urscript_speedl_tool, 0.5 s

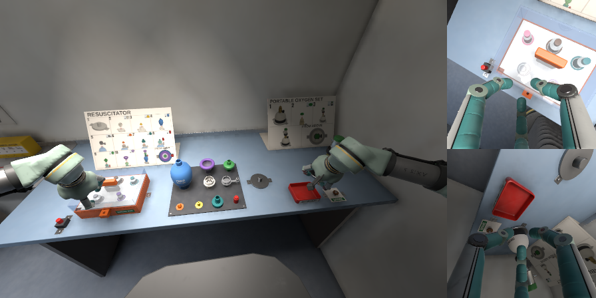R 358 471 413, 15 87 48, -19 -45 87, 31, tips 0 -24 147, 20 12 146, -20 12 147. L -473 484 332, -34 91 26, 46 -8 88, 36, tips 0 26 147, 22 -13 146, -22 -13 147. Base. Camera 617, 0 63 77, 100 0 0

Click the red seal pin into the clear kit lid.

speedl(in_tool([0.001, 0.000, 0.000, 0.00, 0.00, 0.00]), a=5) # right
rq_move(199) # right
set_thumb([0.000, 0.000, 0.000]) # right
set_index([0.000, 0.000, 0.000]) # right
set_middle([0.000, 0.000, 0.000]) # right
speedl(in_tool([0.004, -0.072, 0.006, -0.06, 0.03, 0.70]), a=5) # left
rq_move(191) # left
set_thumb([0.000, 0.000, 0.000]) # left
set_index([0.000, 0.000, 0.000]) # left
set_middle([0.000, 0.000, 0.000]) # left
set_base([0.000, 0.000, 0.000])
